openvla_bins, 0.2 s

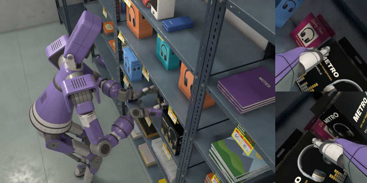R 166 79 1820, 50 -48 72, 85 45 -28, 32, tips 68 88 87, 33 129 110, 6 140 114, -21 129 111. L 126 31 1865, 90 39 -19, -39 54 -74, 31, tips 69 -88 86, 33 -129 110, 7 -138 116, -20 -130 111. Base. Camera 1467, 0 -71 -71

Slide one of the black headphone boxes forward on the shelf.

133 134 122 127 132 131 75 128 128 128 128 128 128 128 128 128 128 128 128 125 121 135 128 123 125 74 128 128 128 128 128 128 127 127 127 127 129 128 128 128 128
